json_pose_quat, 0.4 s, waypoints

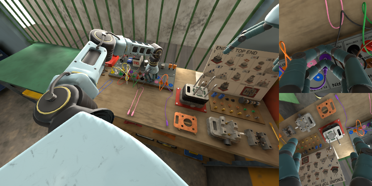R 545 -26 1226, 0 0 -100, 0 100 0, 112, tips 19 -66 131, 19 66 131, -19 66 131, -19 -66 131. L 534 334 874, -10 -1 -100, -10 100 -1, 0, tips 19 5 131, 19 -6 131, -19 -5 130, -19 5 130. Base. Head 43 54. Camera 105 50 1398, 43 40 -81, 68 -74 0
{"right": {"position": [0.545, -0.026, 1.226], "rotation": [0.000, 0.000, 1.000, 0.000], "gripper": 0.112, "thumb": [0.019, -0.066, 0.131], "index": [0.019, 0.066, 0.131], "middle": [-0.019, 0.066, 0.131], "ring": [-0.019, -0.066, 0.131]}, "left": {"position": [0.534, 0.334, 0.874], "rotation": [0.048, 0.050, -0.998, 0.005], "gripper": 0.000, "thumb": [0.019, 0.005, 0.131], "index": [0.019, -0.006, 0.131], "middle": [-0.019, -0.005, 0.130], "ring": [-0.019, 0.005, 0.130]}, "base": [0.000, 0.000, 0.000], "head": [0.744, 0.938]}

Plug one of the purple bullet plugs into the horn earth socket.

{"right": {"position": [0.547, -0.025, 1.226], "rotation": [-0.001, 0.000, 1.000, -0.001]}, "left": {"position": [0.536, 0.335, 0.870], "rotation": [0.051, 0.050, -0.997, 0.005], "thumb": [0.019, 0.000, 0.128], "index": [0.019, 0.002, 0.127], "middle": [-0.019, 0.003, 0.126], "ring": [-0.019, -0.003, 0.126]}}
